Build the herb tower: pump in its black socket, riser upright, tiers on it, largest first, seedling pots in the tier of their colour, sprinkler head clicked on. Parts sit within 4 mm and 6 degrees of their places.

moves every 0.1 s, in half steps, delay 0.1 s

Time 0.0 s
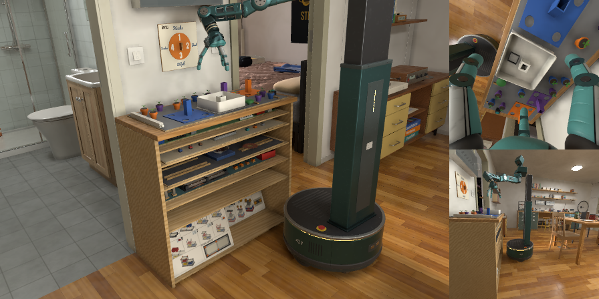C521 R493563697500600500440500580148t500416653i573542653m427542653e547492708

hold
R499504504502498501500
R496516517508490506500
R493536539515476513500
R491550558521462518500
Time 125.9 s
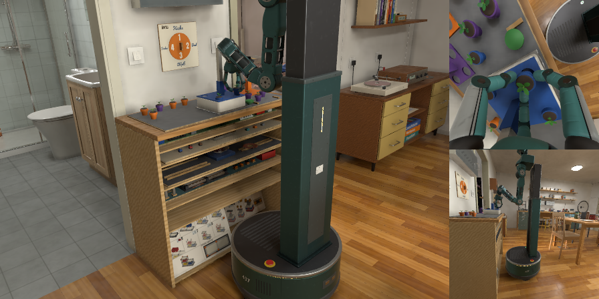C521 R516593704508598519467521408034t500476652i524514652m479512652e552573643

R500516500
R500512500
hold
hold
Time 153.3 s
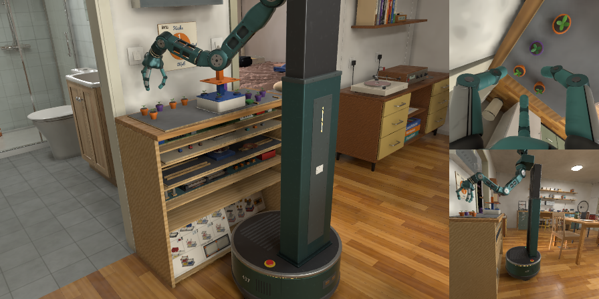C521 R411583691481598510573521435068t500458653i536521653m464521653e498550658

R450554478508494497500
R475554489506496500500
R491546498
R500528503
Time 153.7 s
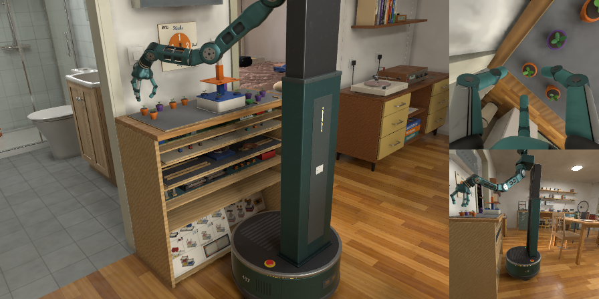C521 R402595686483597514577522440068t500458653i536521653m464521653e490542654

hold
hold
hold
hold
R502518501t500505500i496497500m505497500
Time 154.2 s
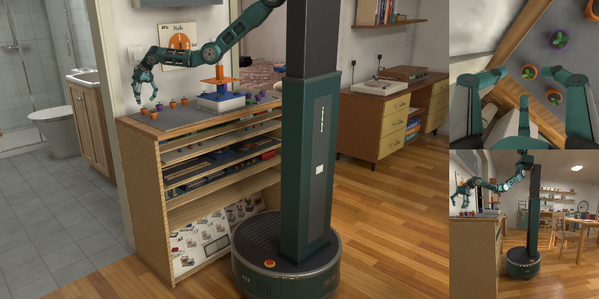C521 R402596687482597514576523440068t500458653i536521653m464521653e490543655

R503538503
R502546504t500505500i496497500
R500542503t500505500i496497500m505497500
R499536502t500505500i496497500m505497500
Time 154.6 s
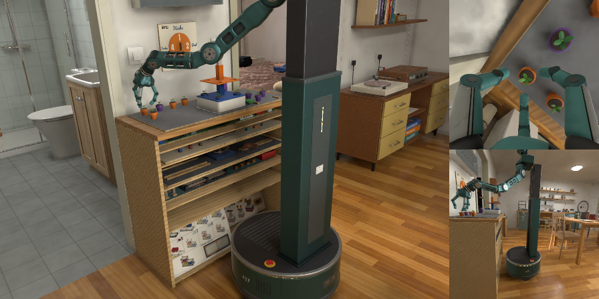C521 R402603687482597514576523439058t500463653i532519653m468518653e490542655

R500530500t500505500i496497500m505497500
R500520500t500505500i496497500m505497500
R500510500t500505500i496497500m505497500
R500504500t500505500i496497500m505497500
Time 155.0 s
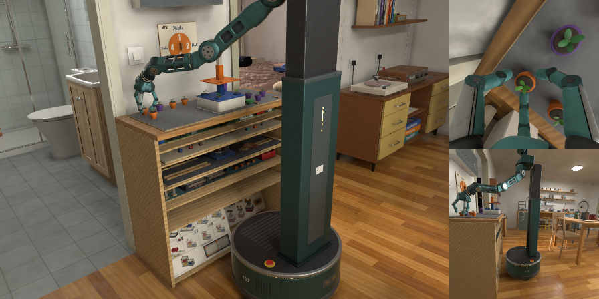C521 R402609687482597514576523439045t500469653i527516653m474515653e488540655

Rt500505500i496497500m505497500
Rt500505500i496497500m505497500
Rt500505500i499500500m501500500
Rt500503499i496498498m505497498
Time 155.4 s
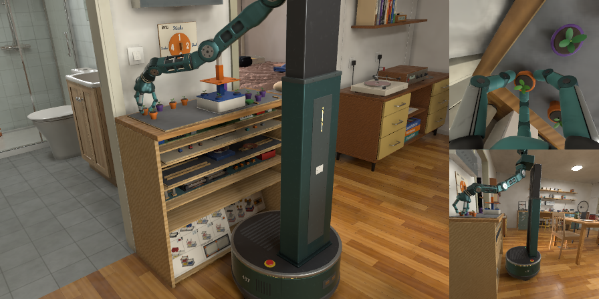C521 R402609687482597514576523439036t500474653i524514653m478513653e488540655

Rt500506497i491495496m509495496
Rt500508496i487493495m513493494
hold
Ri489494496
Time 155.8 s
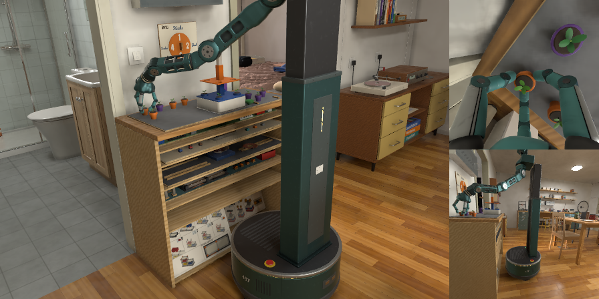C521 R402609687482597514576523439034t500475652i523513652m479512652e488540655

R500490500e500488500
R500474500e500472500
R500456500e502460501
R501448498e503458500
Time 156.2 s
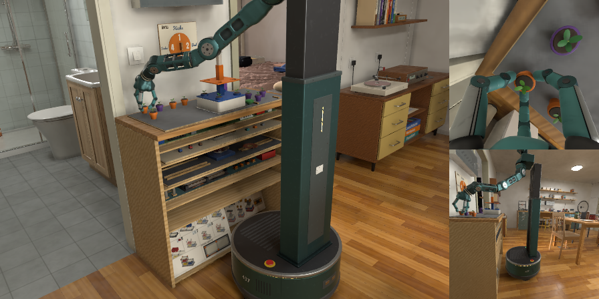C521 R402605687482597514576523439034t500475652i523513652m479512652e488538655

R503448500e503458500
R500456500e500454500
R500472500e496458502
hold
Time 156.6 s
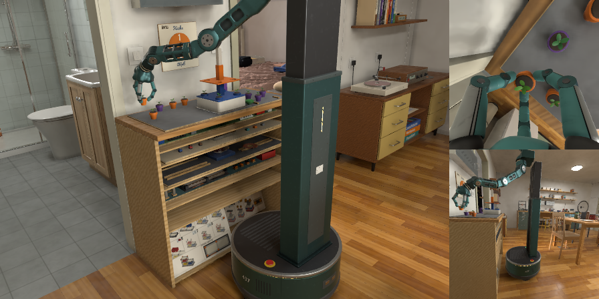C521 R402595687482597514576523439034t500475652i523513652m479512652e489527655

hold
hold
hold
hold
R510492501501504498500
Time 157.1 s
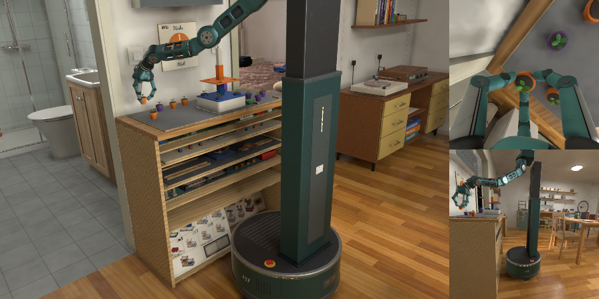C521 R402595687482597514576523439034t500475652i523513652m479512652e488526655

R523486501503508497500
R541478502505510494500
R557472502507514492500
R572464502508516494500
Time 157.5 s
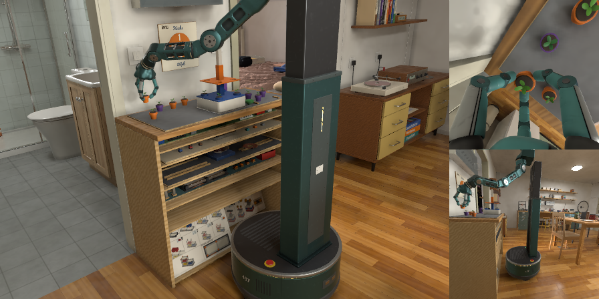C521 R406592688485597517574522437034t500475652i523513652m479512652e493531654

R587460501507516495500
R595456501505516494500
R601454501504516495500
R603454500504514495500
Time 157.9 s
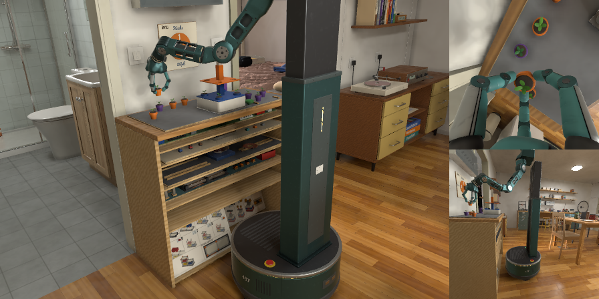C521 R426583688491597523566523429034t500475652i523513652m479512652e508545650

R606454500503514497500
R608452501501514496500
R608452501500514497500
R609452500501514498500
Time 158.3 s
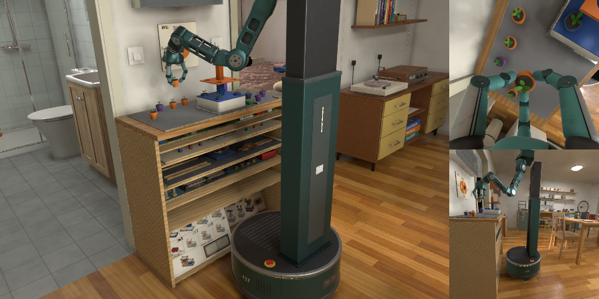C521 R448573688494597525560523423034t500475652i523513652m479512652e521552648

R610452498503514500500i488495495
R610454498502512501500
R612458500500512503500i488495495m512494494
R614470504496512502500i489495495
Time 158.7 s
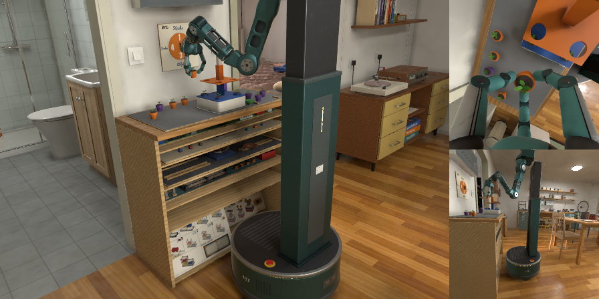C521 R471564687495596526552525419034t500475652i523513652m479512652e533556646

R610484508490514502500i489495496m512494495
R591506511489512504500i489495495m512494495
R570524511491510508500i489495496m512494495
R540532506496506507500i489495496m512494495
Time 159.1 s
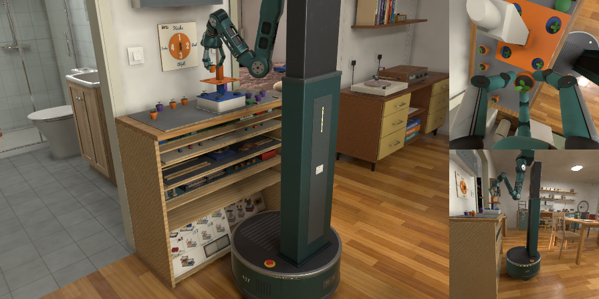C521 R491562689493598521544522413034t500475652i523513652m479512652e547558645

R514530502500502506500i489495496m512494495
R500520500i488495496m512494495
Ri488495495m512494495
Ri488495495m512494495
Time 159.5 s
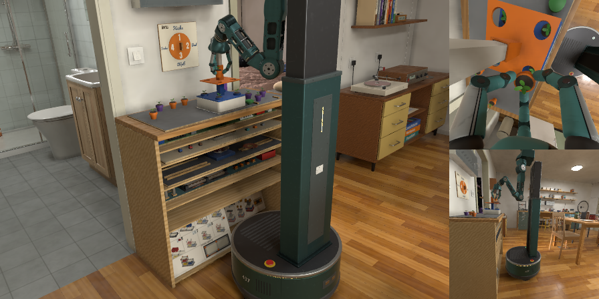C521 R495567689490597520542522412034t500475652i523513652m479512652e553559642

Ri488495495m512494495
Ri488495496m512494495
Ri488495496m512494495
Ri488495496m512494495
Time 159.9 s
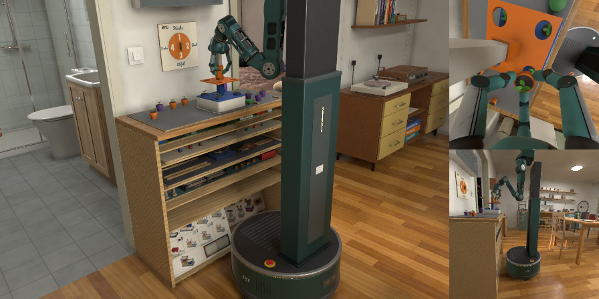C521 R495567689490597520542522412034t500475652i523513652m479512652e553559642

Ri488495495m512495495
R500502500i488495495m512495495
R500512500497500500500i488495495m512495495
R500524500i488495495m512495495
R503528500i488495495m512495495
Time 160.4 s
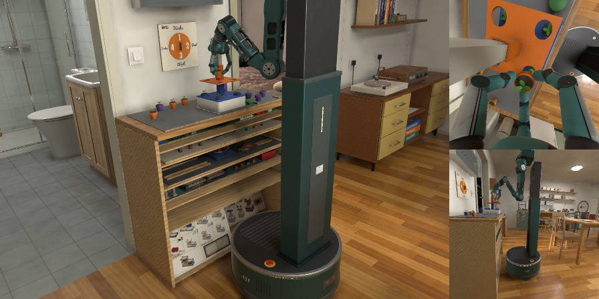C521 R495569689490598519542522412034t500475652i523513652m479512652e554559642

R501528498498500499500i488495495m512495495
R500526500i488495495m512495495
R500524500i488495495m512495495
R500516500i488495495m512495495
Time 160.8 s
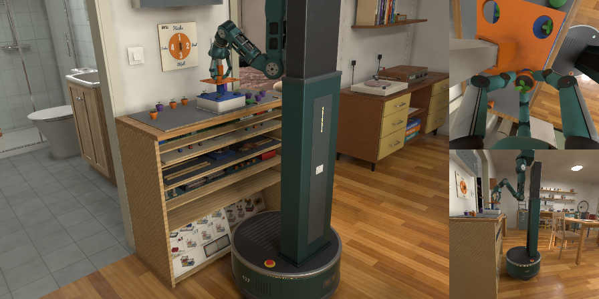C521 R495575689491598518542521412034t500475652i523513652m479512652e557559640

R500510500i488495495m512495495
Ri488496495m512495495
R500502500i488496495m512495495
Ri488496495m512495495
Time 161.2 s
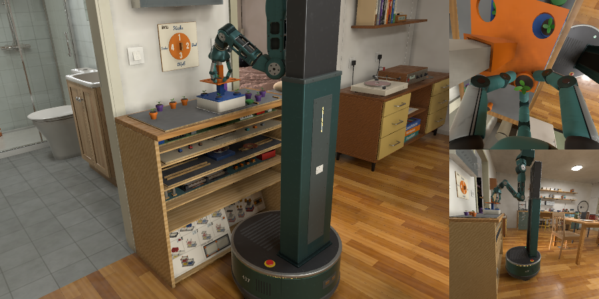C521 R495576689491598519542521412034t500475652i523513652m479512652e558559640

Ri488496496m512495495
Rt500506498i491497497m509496497
Rt500502499i497499499m503499499
Rt500499500i501500500m499500500
Rt500499500
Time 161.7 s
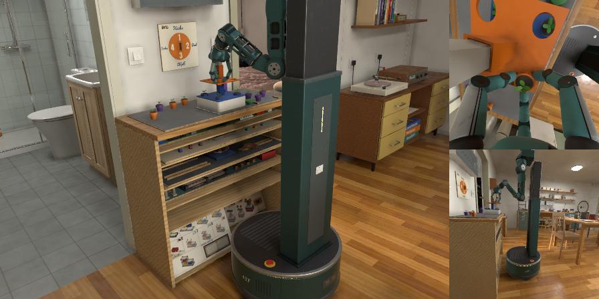C521 R495577689491598518542521412037t500474652i524514652m477513653e558559640

Rt500498500i501501500m499501500
Rt500498500i502501500m498501500
Rt500495500i504502500m495503500
Ri503502500
hold
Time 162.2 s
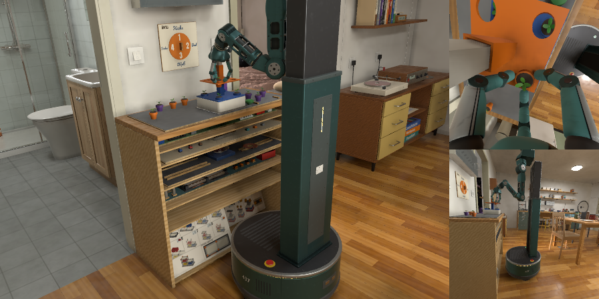C521 R495577689491598519542521412044t500470652i527515652m474515653e558559640

hold
Rt500499500
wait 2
R500486500t500494500i505503500m495503500
R500472500t500490500i509505500m491505500
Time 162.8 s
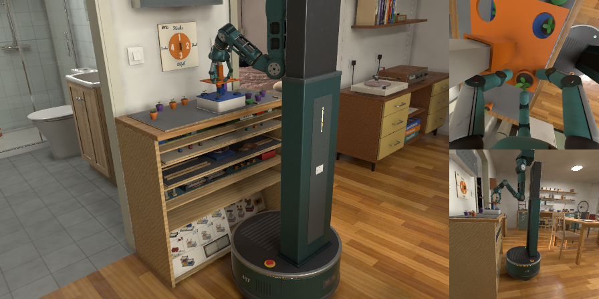C521 R495576689491598518542521412048t500467652i528516652m472516653e558559640

R500464500
R497462500
R489454504503500497500
R475446507505498494500
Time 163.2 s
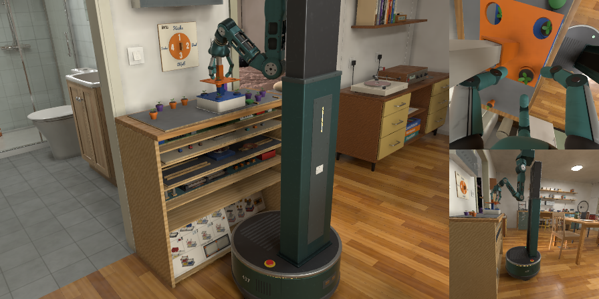C521 R495569689491598519542521412067t500458652i536521652m464521653e551559643

R446450516508494491500
R418464527508492491500
R402492536501490493500
R396518542491488492500
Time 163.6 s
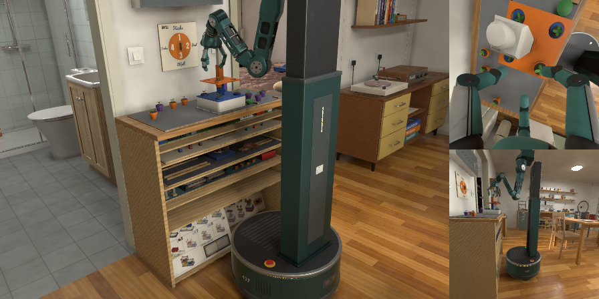C521 R482560693496597523547523415068t500458652i537521652m463521653e533556650

R399538545484490494500
R404546546481492497500
R406554543480492501500
R408556541480494501500
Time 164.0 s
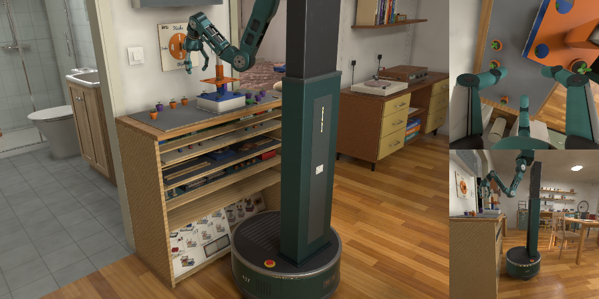C521 R462568702499599512554510416068t500458652i537521652m463521653e519549658

R412558540479494503500
R416558538480494504500
R424558535482496505500
R431556530483496507500
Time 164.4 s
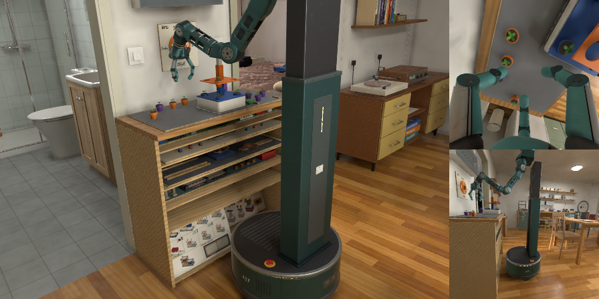C521 R446578709499600499557500418068t500458652i537521652m463521653e511543665

R449558522486498507500
R468560515492498506500
R486556507
R496544502
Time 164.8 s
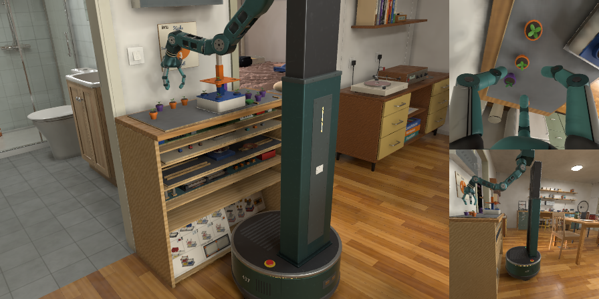C521 R434591714496599489559493420068t500458652i537521652m463521653e503535672

R501526498
hold
hold
hold
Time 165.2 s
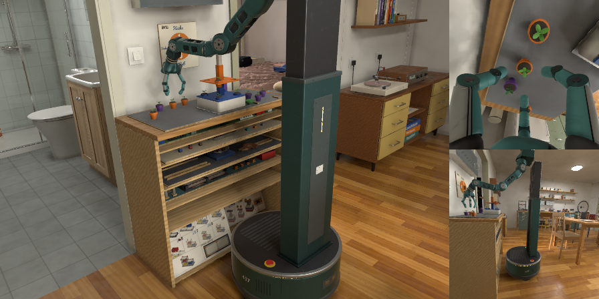C521 R434595713495599489559494420068t500458652i537521652m463521653e504535672

hold
R500518500t500505500i496498500m505497500
R502538501
R502546501t500505500i496498500
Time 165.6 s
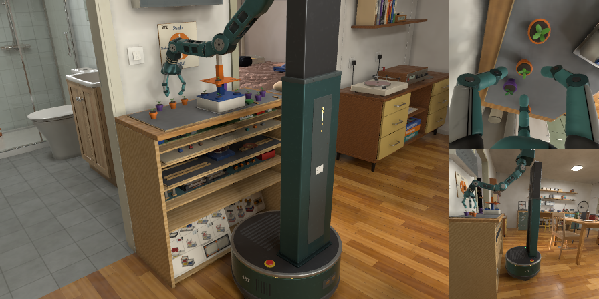C521 R434599713495599489559494420062t500461652i534520652m466520653e504535672

R499542502t500505500i496498500m505497500
R499536502t500505500i496498500m505497500
R500528500t500505500i496498500m505497500
R500518500t500505500i496498500m505497500
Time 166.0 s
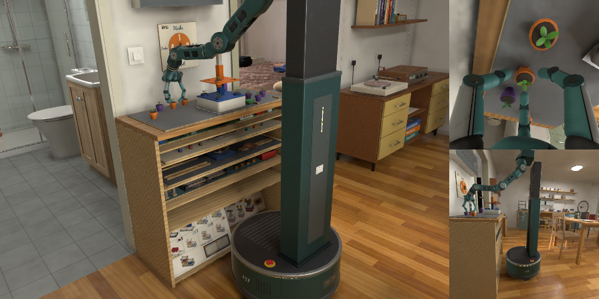C521 R434607714495599489559494420050t500467652i530517652m472516653e502533673

R500512500t500505500i496498500m505497500
Rt500505500i496498500m505497500
Rt500505500i496498500m505497500
Rt500505500i496498500m505497500
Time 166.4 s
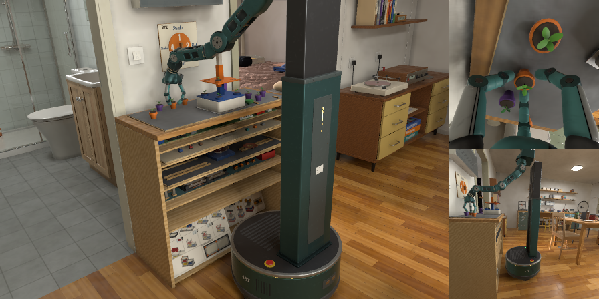C521 R434608714495599489559494420040t500473652i526515652m477514653e502533673

Rt500505500i496498500m505497500
Rt500501500i499500500m502499499
Rt500503498i495497498m506497497
Rt500506497i491495496m510494495
Rt500509496i488493495m512493494
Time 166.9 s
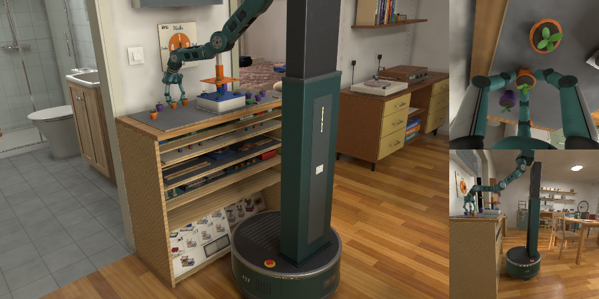C521 R434608714495599489559494420035t500475652i524514652m479512653e502533673

R500498500
R500488500i489494496m511494495
R500474500
R503462500
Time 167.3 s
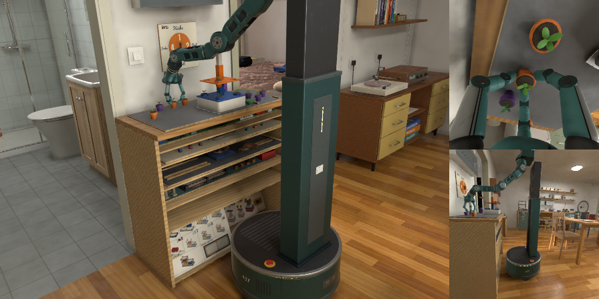C521 R434607714495599489559494420033t500476652i524514652m480512652e503534672

R507456501501502498500
R520446504501504498500
R539440505503508497500
R561434506505512497500
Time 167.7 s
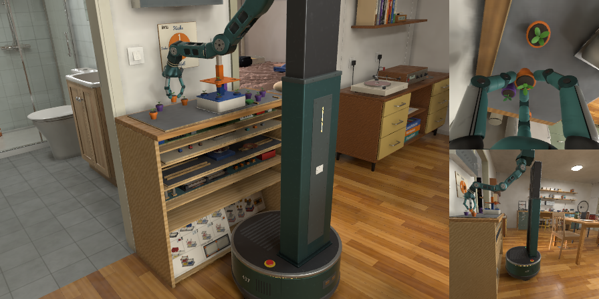C521 R436599714495599490558495419033t500476652i524514652m480512652e505536671

R578434505507516495500
R588432506508518497500
R593430507508518497500
R598432509507520495500
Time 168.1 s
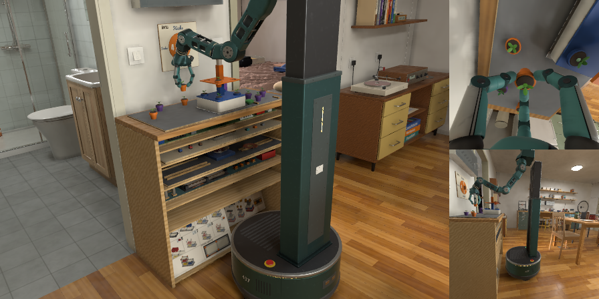C521 R453583715496600497548499412033t500476652i524514652m480512652e517546667

R600434510504520498500
R606436516500522500500
R609440521493522502500
R609444524489522504500
